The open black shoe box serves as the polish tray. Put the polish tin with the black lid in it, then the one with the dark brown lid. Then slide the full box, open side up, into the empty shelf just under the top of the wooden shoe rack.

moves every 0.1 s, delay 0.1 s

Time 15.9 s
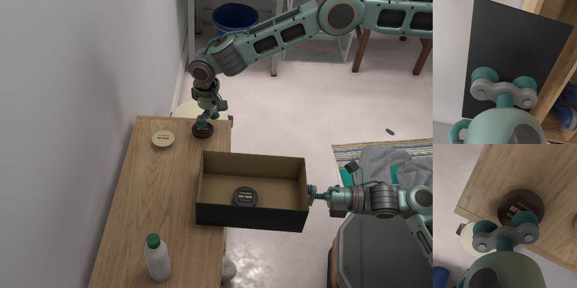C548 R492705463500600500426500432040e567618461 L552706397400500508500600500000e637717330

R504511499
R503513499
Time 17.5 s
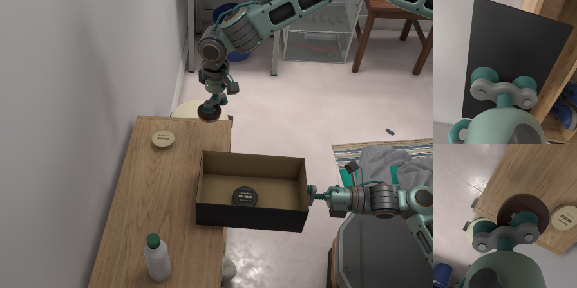C548 R503681449498600499426498432000e575590460 L552706397400500508500600500000e637717330

R535496456
R536500455
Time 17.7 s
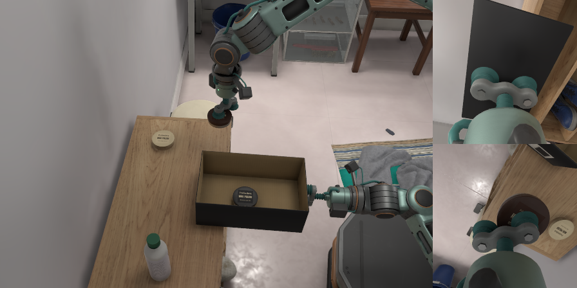C548 R508680442498600499426498432000e577585458 L552706397400500508500600500000e637717330

R536501454
R536501454
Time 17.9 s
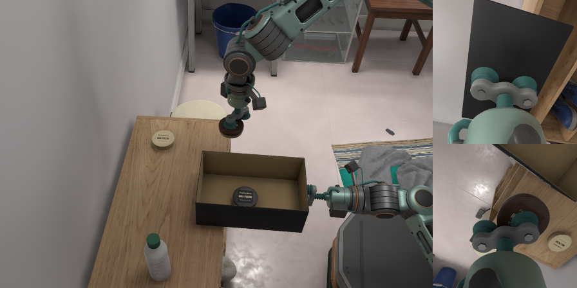C548 R515680433498600499426498432000e579582455 L552706397400500508500600500000e637717330

R536501455
R536501455
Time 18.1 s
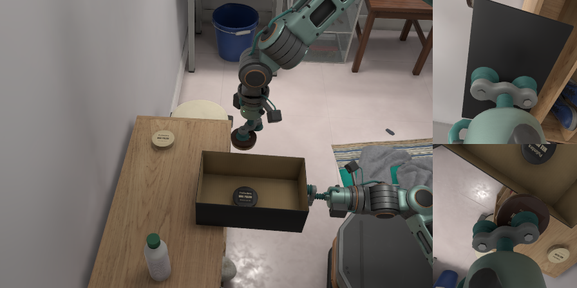C548 R522680424498600499426498432000e581579452 L552706397400500508500600500000e637717330

R535503455
R532515459
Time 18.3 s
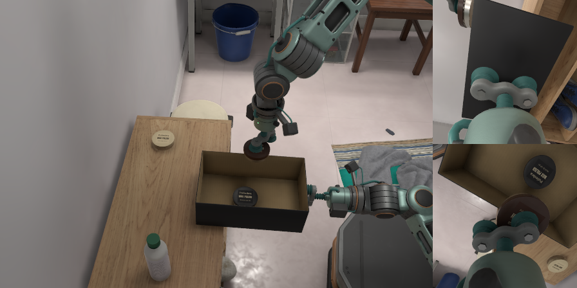C548 R529680414498600499426498432000e582578448 L552706397400500508500600500000e637717330

R527528466
R518542478
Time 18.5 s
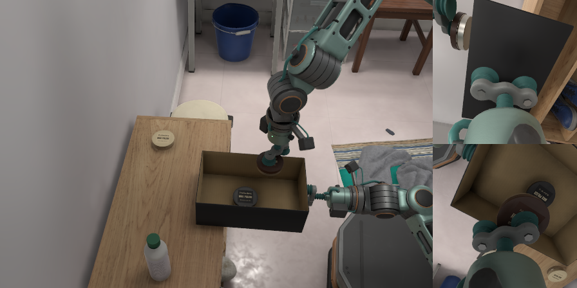C548 R537686404499600499426498432000e581580444 L552706397400500508500600500000e637717330

R509549490e480540490
R504546497e480542497
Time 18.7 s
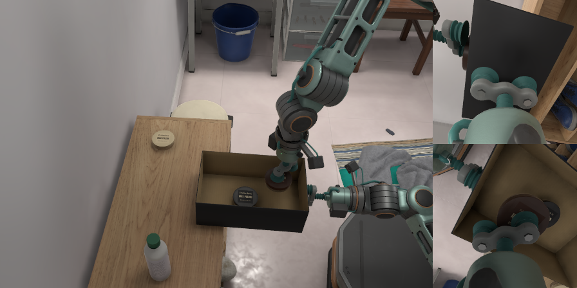C548 R539693402499600499426499432000e577587442 L552706397400500508500600500000e637717330

R502538500e484536498
R501526501e489527498
